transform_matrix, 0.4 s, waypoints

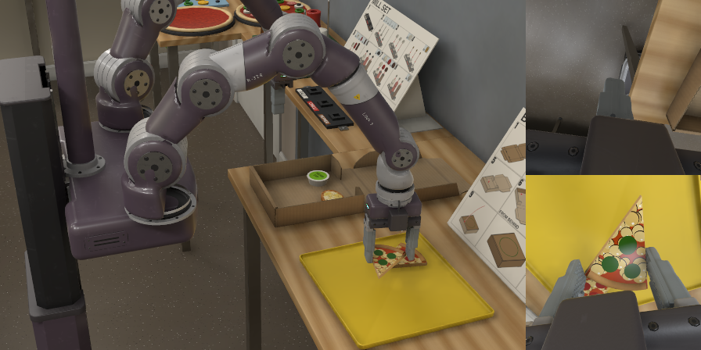R 478 -292 1025, 0 0 -100, -98 20 0, 70. L 457 332 1064, 0 0 -100, -1 -100 0, 0. Base. Camera -118 -1418 1896, 25 84 -49, 96 -30 -1
right matrix: -0.197 -0.980 -0.001 0.478 -0.980 0.197 -0.003 -0.292 0.003 0.001 -1.000 1.025; gripper: 0.070
left matrix: 1.000 -0.007 -0.003 0.457 -0.007 -1.000 0.002 0.332 -0.003 -0.002 -1.000 1.064; gripper: 0.000
base: 0.000 0.000 0.000

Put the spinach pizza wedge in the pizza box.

right matrix: 0.364 -0.932 -0.007 0.451 -0.932 -0.364 0.000 -0.181 -0.003 0.007 -1.000 1.028; gripper: 0.069
left matrix: 1.000 -0.007 -0.003 0.457 -0.007 -1.000 0.001 0.332 -0.003 -0.001 -1.000 1.064
